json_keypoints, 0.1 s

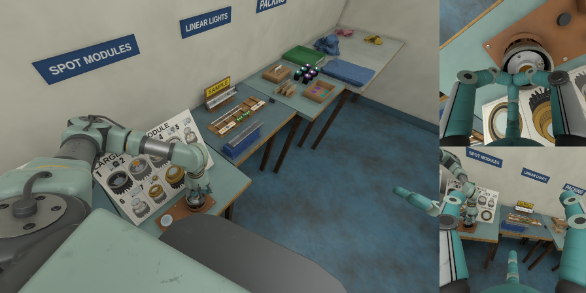R 386 -219 485, 43 90 -8, 87 -44 -22, 142, tips 0 -82 147, 71 41 147, -71 41 147. L 362 249 70, 0 0 -100, -94 34 0, 3, tips 0 9 132, 9 -5 132, -9 -4 133. Base. Head 25 50. Camera 95 33 757, 58 27 -77, 42 -91 0
{"right": {"points": [334.1, -327.0, 494.8, 315.0, -183.7, 503.3, 456.4, -254.5, 467.6], "thumb": [0.0, -81.8, 146.7], "index": [70.7, 40.8, 146.7], "middle": [-70.7, 40.8, 146.7]}, "left": {"points": [361.9, 249.5, 190.4, 350.8, 253.3, 70.5, 372.5, 245.5, 70.4], "thumb": [0.0, 9.2, 132.4], "index": [8.6, -4.8, 132.2], "middle": [-8.7, -4.0, 132.5]}, "base": [0.0, 0.0, 0.000], "head": [0.438, 0.872]}

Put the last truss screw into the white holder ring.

{"right": {"points": [334.1, -327.1, 494.9, 315.0, -183.8, 503.4, 456.3, -254.6, 467.4]}, "left": {"points": [361.8, 249.4, 189.9, 352.0, 252.8, 70.0, 370.8, 246.0, 69.9], "thumb": [0.0, 8.2, 132.3], "index": [7.6, -4.8, 132.2], "middle": [-8.7, -4.0, 133.6]}, "base": [-0.1, 0.0, 0.000]}
